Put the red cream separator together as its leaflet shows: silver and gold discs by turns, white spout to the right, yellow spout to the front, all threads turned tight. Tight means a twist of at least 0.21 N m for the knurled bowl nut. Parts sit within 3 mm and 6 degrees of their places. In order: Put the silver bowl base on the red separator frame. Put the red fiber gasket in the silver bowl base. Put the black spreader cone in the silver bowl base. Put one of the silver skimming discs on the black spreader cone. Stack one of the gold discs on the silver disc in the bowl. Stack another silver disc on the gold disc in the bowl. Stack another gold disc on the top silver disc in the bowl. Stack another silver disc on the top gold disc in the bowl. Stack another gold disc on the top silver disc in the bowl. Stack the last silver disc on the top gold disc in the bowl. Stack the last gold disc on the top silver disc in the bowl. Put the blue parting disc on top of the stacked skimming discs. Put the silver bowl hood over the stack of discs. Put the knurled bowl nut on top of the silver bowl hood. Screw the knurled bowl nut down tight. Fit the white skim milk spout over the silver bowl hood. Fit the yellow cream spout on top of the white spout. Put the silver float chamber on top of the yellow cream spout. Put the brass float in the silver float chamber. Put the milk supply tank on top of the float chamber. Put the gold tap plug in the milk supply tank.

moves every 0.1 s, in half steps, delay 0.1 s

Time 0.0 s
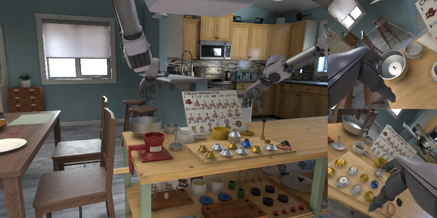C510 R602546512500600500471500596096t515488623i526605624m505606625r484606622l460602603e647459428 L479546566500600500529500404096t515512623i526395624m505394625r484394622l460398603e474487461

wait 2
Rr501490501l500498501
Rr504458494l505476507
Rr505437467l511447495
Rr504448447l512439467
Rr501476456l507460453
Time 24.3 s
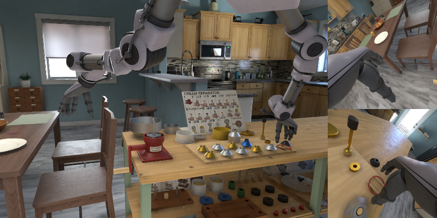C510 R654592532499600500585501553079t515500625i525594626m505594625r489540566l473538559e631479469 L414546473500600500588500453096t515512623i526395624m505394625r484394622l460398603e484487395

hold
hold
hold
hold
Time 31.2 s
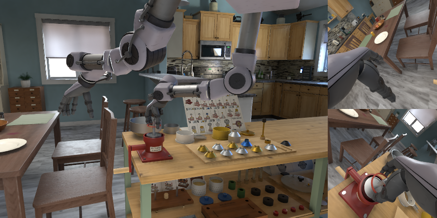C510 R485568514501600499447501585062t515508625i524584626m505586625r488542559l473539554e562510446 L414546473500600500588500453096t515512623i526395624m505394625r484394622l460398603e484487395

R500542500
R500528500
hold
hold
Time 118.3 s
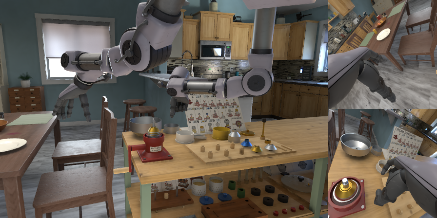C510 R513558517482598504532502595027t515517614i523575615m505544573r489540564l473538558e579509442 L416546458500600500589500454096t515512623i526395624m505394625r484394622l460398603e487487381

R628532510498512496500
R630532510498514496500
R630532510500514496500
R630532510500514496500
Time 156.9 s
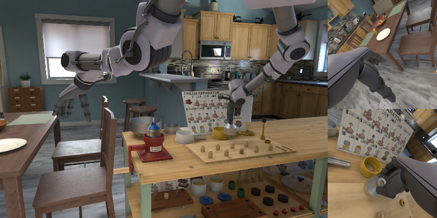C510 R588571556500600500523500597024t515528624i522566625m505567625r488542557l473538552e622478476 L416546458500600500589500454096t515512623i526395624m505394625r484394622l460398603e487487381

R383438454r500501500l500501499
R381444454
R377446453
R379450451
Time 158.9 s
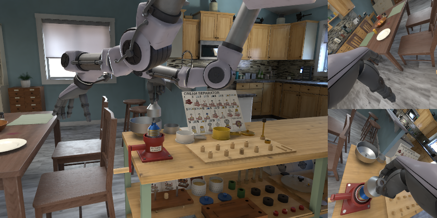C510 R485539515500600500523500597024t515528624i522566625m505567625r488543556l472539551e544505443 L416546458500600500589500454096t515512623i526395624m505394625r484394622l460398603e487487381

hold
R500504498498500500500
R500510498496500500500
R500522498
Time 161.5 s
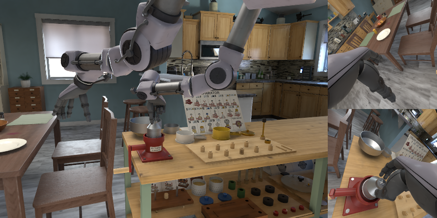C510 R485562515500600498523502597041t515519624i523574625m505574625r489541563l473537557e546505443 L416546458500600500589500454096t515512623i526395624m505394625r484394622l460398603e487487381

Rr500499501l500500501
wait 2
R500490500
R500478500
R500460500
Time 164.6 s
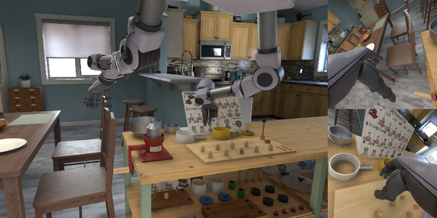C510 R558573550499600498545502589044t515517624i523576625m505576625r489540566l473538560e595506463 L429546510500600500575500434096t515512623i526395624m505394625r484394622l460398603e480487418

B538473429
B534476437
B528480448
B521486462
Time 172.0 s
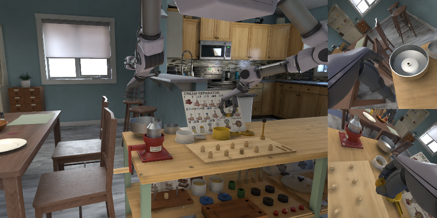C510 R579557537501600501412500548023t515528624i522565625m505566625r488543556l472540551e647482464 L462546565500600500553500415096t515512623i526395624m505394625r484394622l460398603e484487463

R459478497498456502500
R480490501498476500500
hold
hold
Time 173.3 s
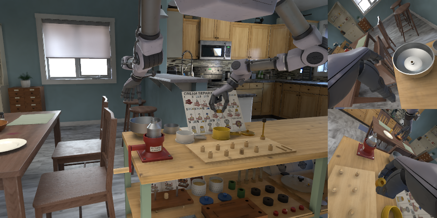C510 R567553537500600500402500518023t515528624i522565625m505566625r488543556l472540551e643483476 L455546561500600500557500418096t515512623i526395624m505394625r484394622l460398603e483487459

B496505560
B495506568
B495506576
B494507580
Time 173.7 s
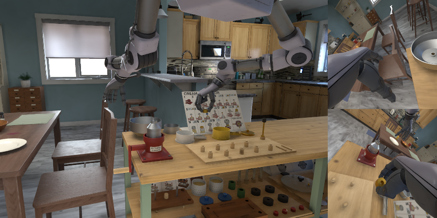C510 R548553537500600500400500502023t515528624i522565625m505566625r488543556l472540551e632483489 L434546543500600500569500428096t515512623i526395624m505394625r484394622l460398603e477487447

B494507581
B494507583
B494506582
B495506579
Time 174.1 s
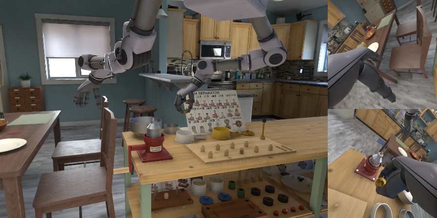C510 R521553532500600500402500479023t515528624i522565625m505566625r488543556l472540551e614483505 L409546511500600500584500446096t515512623i526395624m505394625r484394622l460398603e473487428

B495506575
B495506568
B496505559
B497504548
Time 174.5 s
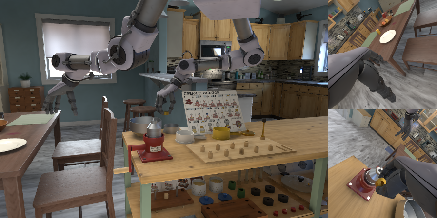C510 R497553522500600500409500458023t515528624i522565625m505566625r488543556l472540551e595483515 L393546477500600500594500465096t515512623i526395624m505394625r484394622l460398603e473487410

B497503538
B498503527
B499502515
hold
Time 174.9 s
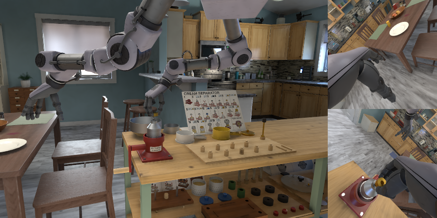C510 R486553514500600500415500448023t515528624i522565625m505566625r488543556l472540551e583483519 L387546458500600500597500477096t515512623i526395624m505394625r484394622l460398603e475487400

hold
hold
Rt501519494m500490495
hold
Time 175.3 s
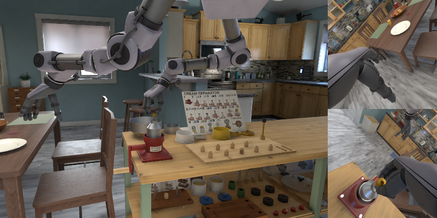C510 R486553514500600500415500447023t515528624i522565625m505566625r488543556l472540551e583483519 L387546457500600500597500477096t515512623i526395624m505394625r484394622l460398603e475487400

hold
R502504502
R502508504
R502518504
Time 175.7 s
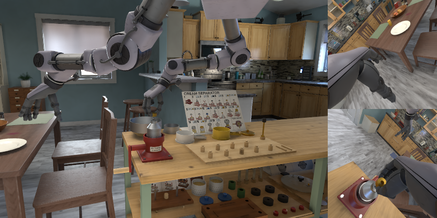C510 R486553514500600500415499447023t514528624i522565625m505566625r488543556l472540551e583483519 L387546456500600500597500477096t515512623i526395624m505394625r484394622l460398603e475487400

R500522502
R500518500
R500506500
hold
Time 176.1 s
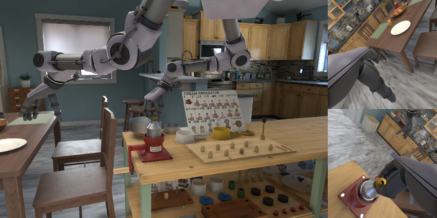C510 R486557514500600500415499447023t514528624i522565625m505566625r488543556l472540551e582486517 L387546456500600500597500477096t515512623i526395624m505394625r484394622l460398603e475487400

hold
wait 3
R500498502
hold
hold
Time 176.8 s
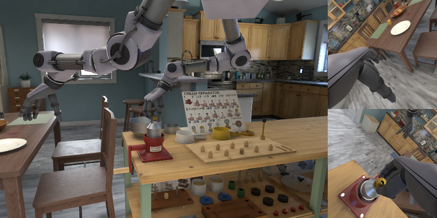C510 R486557514500600500415499447023t514528624i522565625m505566625r488543556l472540551e582486517 L387546456500600500597500477096t515512623i526395624m505394625r484394622l460398603e475487400

hold
R498500500502548498500t502517495i500492498m500491497
R498500500502594498500t502515496m500492497
R499500494500620500500t502514496i500493498
R498500498502620502500t501513497m500493498
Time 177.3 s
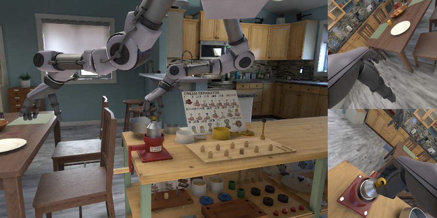C510 R486557514501600500403501476023t514528624i522565625m505566625r488543556l472540551e586489508 L387546457500600500597500477096t515512623i526395624m505394625r484394622l460398603e475487400

R498500500502622502500t501512497i500494499
R500500500502624500500
R500500502502624500500t502512497i500495499m500494498
R498500500504622500500t501510498
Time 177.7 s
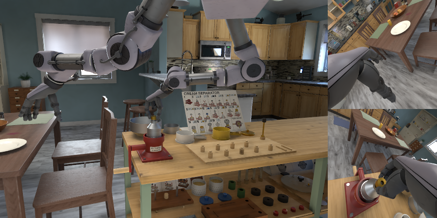C510 R485557514500600499418501557024t514527624i522565626m505567625r488543556l472540551e583501476 L387546456500600500597500477096t515512623i526395624m505394625r484394622l460398603e475487400

R498500500504622498500t501509498i500496499m500495498
R498500500502622498500t501508498
R500500502502622498500t501508498i500497499m500496499
R502500502502624498500
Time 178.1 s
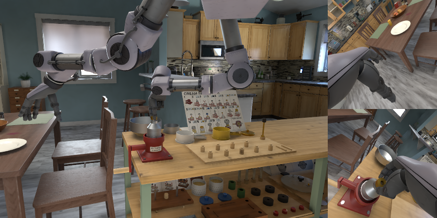C510 R485557515499600499487501599025t514527624i522565626m505566625r488543556l472540551e564507458 L387546456500600500597500477096t515512623i526395624m505394625r484394622l460398603e475487400

R500500500502620498500t502510498i500496499
R500500502500614498500t501508498i500497499
R500498502500576498500t500503500i500499500m500498500
R502498500500530496500t500499500i500501500m500500499
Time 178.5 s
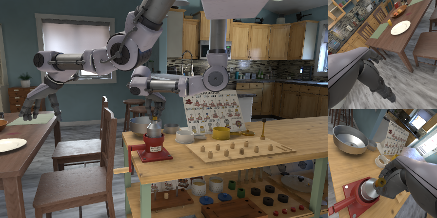C510 R485557515499600500566501575025t514527624i522566625m505567625r488543556l472540551e544510463 L387546456500600500597500477096t515512623i526395624m505394625r484394622l460398603e475487400

Rm500501500
Rt501499500i500501500
Rt500499500i500501500m500501500
Rt500497500i500503500m500503500
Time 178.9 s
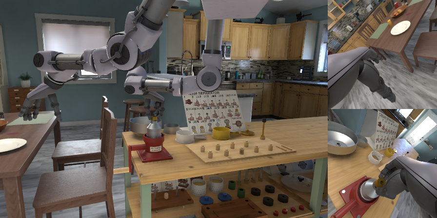C510 R485557515500600500576500565028t514525624i522567626m505568625r488543556l472540551e540510465 L387546457500600500597500477096t515512623i526395624m505394625r484394622l460398603e475487400

Rt500495500i501508500m500505500r500499503l500499502
Ri501506500r500498506l500499504
Rt501498500i500503500r500497507l500499504
Rr500499506l500499505
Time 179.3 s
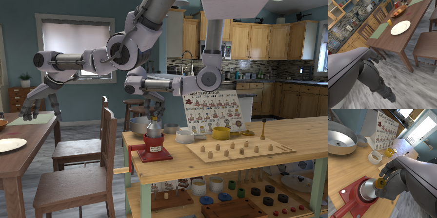C510 R485557515500600500576500566038t514520624i523574626m505573625r488541560l472539554e540510465 L387546456500600500597500477096t515512623i526395624m505394625r484394622l460398603e475487400

Rr500500504l500499504
R500500500500492500500r500500503l500499504
R500502500500452502500
R500502498500408500500
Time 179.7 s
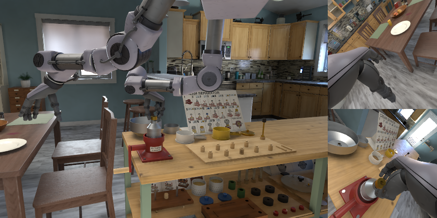C510 R485557515500600500572500569038t515520624i523573626m505573625r489540565l473538559e540510464 L387546457500600500597500477096t515512623i526395624m505394625r484394622l460398603e475487400

R502502498500382500500
R500498498500378500500
R500498500500376502500
R502498500500374502500
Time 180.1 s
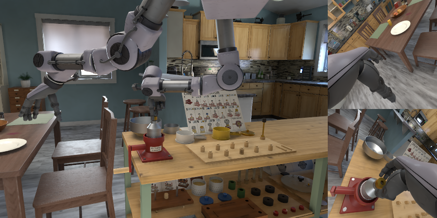C510 R485557515501600499500501600038t515520624i523573626m505573625r489540566l473538559e557508458 L387546456500600500597500477096t515512623i526395624m505394625r484394622l460398603e475487400

R502498500500378502500
R502498500500378504500
R500498500499376504500
R502498500498378502500
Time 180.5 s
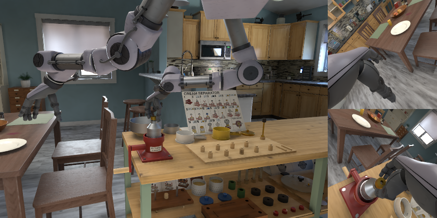C510 R486558514501600500424500565038t515520624i523573626m505573625r489540566l473538559e578503469 L387546456500600500597500477096t515512623i526395624m505394625r484394622l460398603e475487400

R500498500498374502500
R500498500498376502500
R502498500498376500500
R500498502498378500500
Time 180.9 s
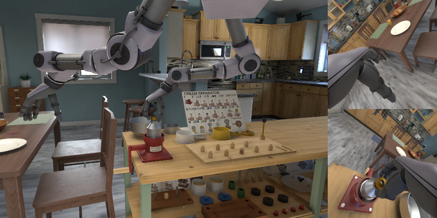C510 R486558514500600501402501482038t515520624i523573626m505573625r489540566l473538559e587493500 L387546457500600500597500477096t515512623i526395624m505394625r484394622l460398603e475487400

R500498502496378499500
R500496502496376499500
R498496500496378499500
R498498500496378499500
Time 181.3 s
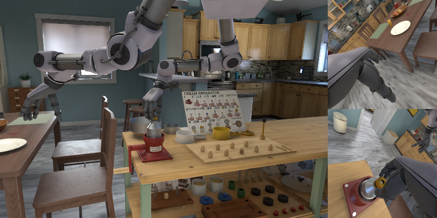C510 R486557515500600502449501414038t515520624i523573626m505573625r489540566l473538559e574487520 L387546457500600500597500477096t515512623i526395624m505394625r484394622l460398603e475487400

R498498500498376498500
R498498502498384498500t500502500i500498500m500498500
R498498500498422496500t500505500i499494500m500495500
R498498498500468496500t500505500m500495500
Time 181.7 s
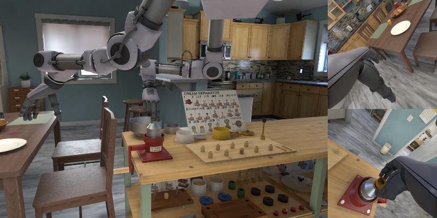C510 R486557515499600500528500404036t515521624i523572626m505572625r489540566l473538559e553498512 L387546456500600500597500477096t515512623i526395624m505394625r484394622l460398603e475487400

Rt500505500i499494500m500495500
Rt500501500i500499500m500499500
R500500500t501510498i500495499m500496499r500500499l500500499
Rt502522493i499489496m500490496r500500497l500500497
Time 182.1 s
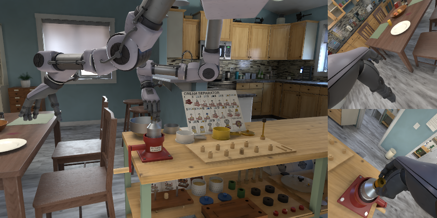C510 R486557515500600500534500406028t515525625i522567626m505568626r489540566l473538559e548501509 L387546456500600500597500477096t515512623i526395624m505394625r484394622l460398603e475487400

Rt503529490i499485495m500487494
Rt502524492i499487496m500489495r500500497
Ri499487496m500488496r500500497l500500498
Rt502522493m500489497l500500498
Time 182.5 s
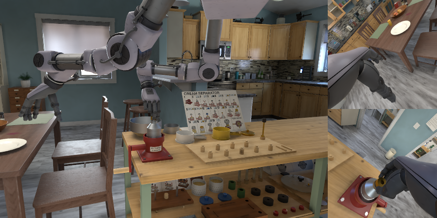C510 R486557515500600500534500406023t515528624i522566625m505566625r489540562l473538556e548501509 L387546456500600500597500477096t515512623i526395624m505394625r484394622l460398603e475487400

Rt502520494i499489497m500490497r500500497l500500498
Rt502518495i499491498m500492497r500501497l500501498
R500500500500508500500t502513496i499493498m500494497l500501498
R500500500500548500500t501511497i500494498m500495498r500501498l500501498
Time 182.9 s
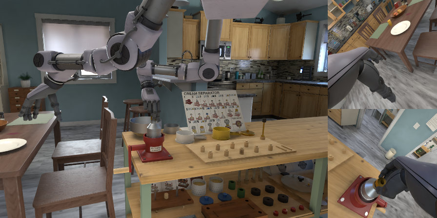C510 R486557515500600500534500406024t515527624i522566625m505566625r488540558l473539554e548501509 L387546456500600500597500477096t515512623i526395624m505394625r484394622l460398603e475487400

R502500500500592500500t501509498i500495499r500501498l500501498
R502500500500616500500t502512498i500494499
R500500498500624502500t503517495i499491498m500492497r500501499l500501499
R500500498500626502500r500501499
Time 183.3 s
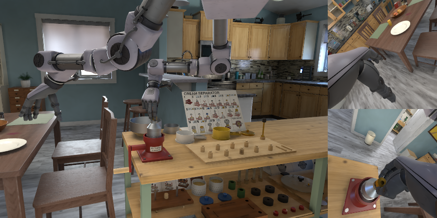C510 R486557515501600500472501404024t514527624i522566625m505566625r488542556l472540552e562494518 L387546457500600500597500477096t515512623i526395624m505394625r484394622l460398603e475487400

R500502498500626504500t502515496i499492498m500493498
R498500498500624504500t502513497i499493498
R498500498500624504500m500494498
R498500500502622502500t502512497
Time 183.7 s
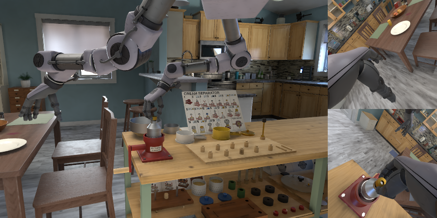C510 R486557514501600499408501460024t515527624i522565625m505566625r488543556l472540551e582487515 L387546456500600500597500477096t515512623i526395624m505394625r484394622l460398603e475487400

R498500500502624502500t502512497i500494498
R498500500504626501500t502511497m500495498
R498500500504626501500
R498500500504624500500t501512497m500494498
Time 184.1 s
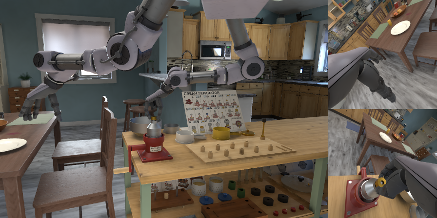C510 R486557514500600499410501544024t515527624i522565625m505566625r488543556l472540551e586498485 L387546456500600500597500477096t515512623i526395624m505394625r484394622l460398603e475487400

R498500502502626500500t502515496i499493498m500493498
R498500502502624500500t502518495i499491498m500492497
R500500502504624498500
R500500502502624498500
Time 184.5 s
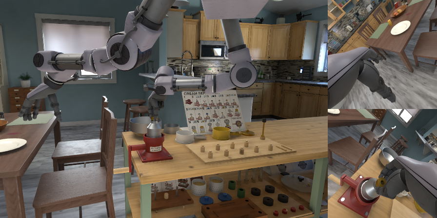C510 R485558515499600499475501597024t514527624i522565625m505566625r488543556l472540551e570506461 L387546456500600500597500477096t515512623i526395624m505394625r484394622l460398603e475487400

R500500502502626498500t503517496i499492498
R500500502502624498500
R500498500501616496500t502512497i500495498m500495498
R500498500500578496500t500504499i500498500m500498500
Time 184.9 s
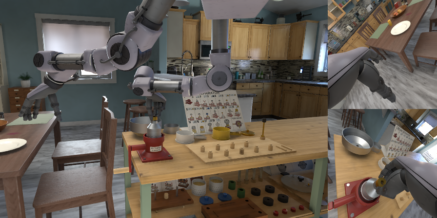C510 R485558515498600500559501581024t515527624i522565625m505566625r488543556l472540551e549509460 L387546456500600500597500477096t515512623i526395624m505394625r484394622l460398603e475487400

Rt499500500i500501500m500501500
Rt500499500
R502500500i500501500m500501500
Rt500499500i500501500m500501500
Rt500497500i500503500m500503500
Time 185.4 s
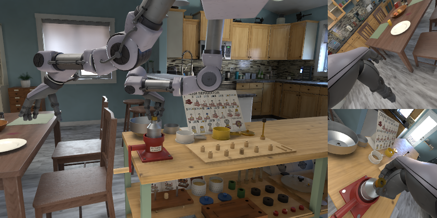C510 R485558515500600500575500566028t514525624i522567625m505568625r488543556l472540551e540510465 L387546457500600500597500477096t515512623i526395624m505394625r484394622l460398603e475487400

Rt500495500i501506500m500505500r500499503l500499502
Rt501495500r500498506l501498505
Rt501498500i500504500m500503500r500497507l501498506
Rr500499506l500499505
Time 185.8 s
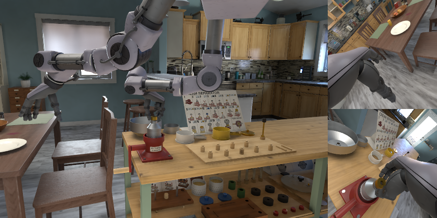C510 R485558515500600500575500566038t514520624i523572625m505572625r488541560l473538554e540510465 L387546456500600500597500477096t515512623i526395624m505394625r484394622l460398603e475487400

Rr500500505l500500503
R500500500500492500500l500500502
R500500500500452500500r500500502
R500500498500408500500
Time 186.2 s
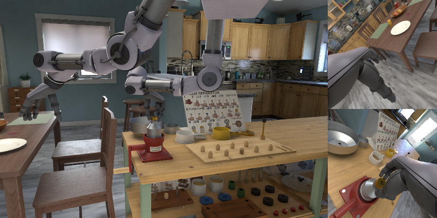C510 R485558515500600500572500569038t515520624i523573625m505573625r489540565l473538559e541510465 L387546457500600500597500477096t515512623i526395624m505394625r484394622l460398603e475487400

R502502498500382500500
R502500498500376502500
R500498500500376502500
R500498500502376502500
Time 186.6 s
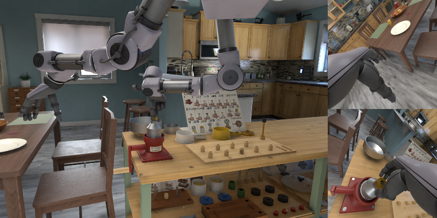C510 R485558515501600499499501600038t515520624i523573625m505573625r489540566l473538559e558508458 L387546456500600500597500477096t515512623i526395624m505394625r484394622l460398603e475487400

R500498500500378502500
R502498498500378502500
R502498500498374502500
R502498500498376502500
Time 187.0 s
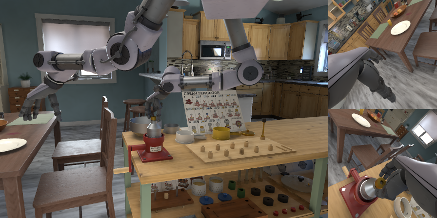C510 R485558514502600501424501564038t515520624i523573625m505573625r489540566l473538559e578503468 L387546457500600500597500477096t515512623i526395624m505394625r484394622l460398603e475487400

R500498500498376502500
R500498500496378502500
R500498500496378500500
R502498502496376500500
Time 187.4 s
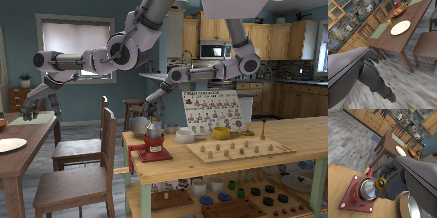C510 R486558514501600501401501483038t515520624i523573625m505573625r489540566l473538559e587493499 L387546456500600500597500477096t515512623i526395624m505394625r484394622l460398603e475487400

R500498502496376500500
R500498502496376500500
R498496502496376499500
R498498500498374498500
